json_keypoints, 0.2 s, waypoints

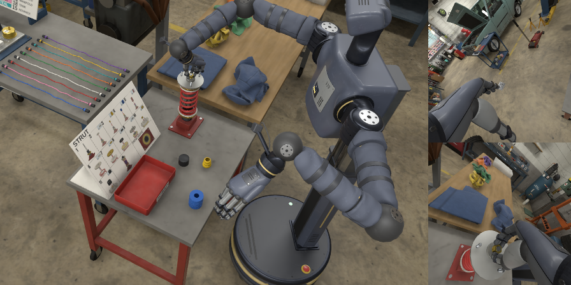R 538 -355 318, 0 0 -100, -72 -69 0, 15, tips 15 31 125, 23 61 125, 6 61 125, -10 40 66, -22 39 59. L 470 430 551, 0 0 -100, -91 -42 0, 96, tips 15 12 123, 21 -106 124, 4 -106 125, -13 -107 122, -28 -104 102. Base. Camera 694 1038 1512, -14 -64 -76, -99 8 11
{"right": {"points": [537.9, -354.6, 438.4, 550.7, -343.0, 318.3, 525.3, -367.2, 318.4], "thumb": [15.3, 30.7, 124.7], "index": [23.5, 60.5, 125.2], "middle": [6.1, 61.1, 125.4], "ring": [-9.7, 40.1, 65.8], "little": [-21.5, 39.2, 59.3]}, "left": {"points": [470.3, 430.3, 671.0, 417.7, 405.3, 551.1, 522.7, 454.5, 550.9], "thumb": [15.1, 12.0, 123.1], "index": [21.1, -105.7, 124.2], "middle": [4.0, -106.2, 125.3], "ring": [-12.5, -106.9, 121.6], "little": [-28.1, -104.4, 102.2]}, "base": [0.0, 0.0, 0.000]}

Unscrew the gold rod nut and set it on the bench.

{"right": {"points": [538.0, -355.5, 438.7, 542.4, -346.9, 318.7, 534.0, -365.0, 318.8], "thumb": [15.4, 37.1, 122.2], "index": [23.4, 57.9, 124.7], "middle": [6.1, 59.7, 123.9], "ring": [-9.9, 39.9, 65.0], "little": [-21.3, 38.5, 58.6]}, "left": {"points": [469.8, 430.0, 671.3, 417.2, 405.0, 551.4, 522.3, 454.2, 551.2]}}
